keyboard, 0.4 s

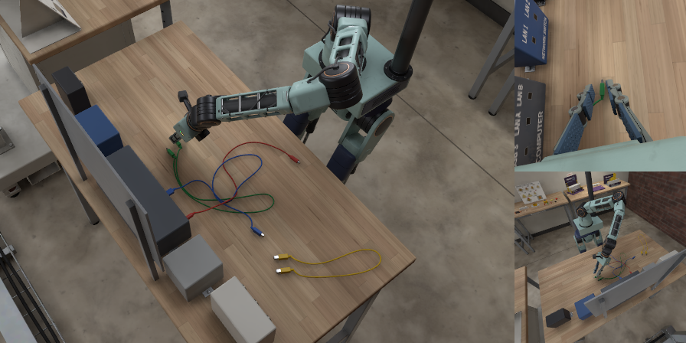R -204 1389 1002, -39 86 34, 66 0 75, 26. Base. Camera 1451, 2 85 53, 100 -3 0

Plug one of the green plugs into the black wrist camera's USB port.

> f18 s2 e10
